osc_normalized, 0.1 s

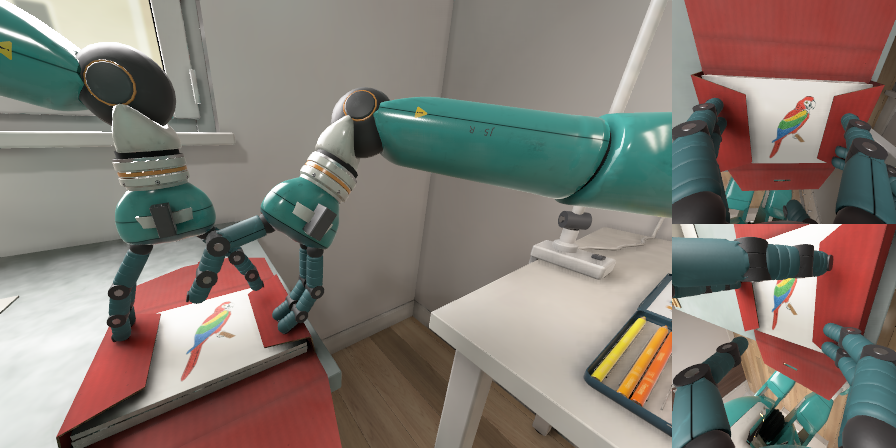R 408 97 800, -31 54 -78, 37 -69 -62, 83, tips 0 -49 146, 12 51 147, -12 51 147. L 445 179 776, 2 -6 -100, 48 -87 6, 126, tips 0 75 146, 12 -74 147, -12 -74 146. Base. Head 0 20. Camera 191 0 970, 94 0 -34, 0 -100 0

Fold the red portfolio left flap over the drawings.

[0.000, 0.000, 0.000, 0.000, 0.000, 0.000, -0.41, 0.000, 0.000, 0.000, 0.000, 0.000, 0.000, 0.000, -0.005, -0.006, 0.000, 0.000, 0.000, 0.000, 0.000, 0.000, -1.00, 0.000, 0.000, 0.000, 0.000, 0.000, 0.000, 0.000, 0.000, 0.000, 0.000, 0.000, 0.000, 0.000, 0.000]
